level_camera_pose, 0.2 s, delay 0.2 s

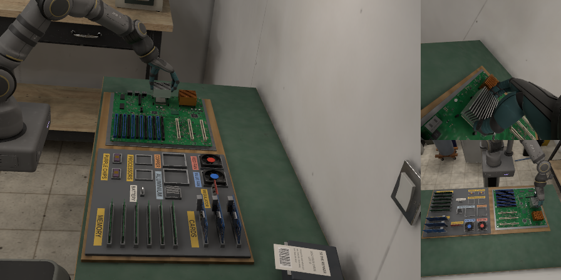R -66 719 1577, 0 100 0, 99 0 12, 52, tips 13 6 105, 20 71 105, 6 71 105. Base. Camera 798, 7 49 87, 99 -13 0
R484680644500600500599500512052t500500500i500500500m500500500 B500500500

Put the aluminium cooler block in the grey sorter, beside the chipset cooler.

R486680631500600500599500512037t502526496i499487498m500487497
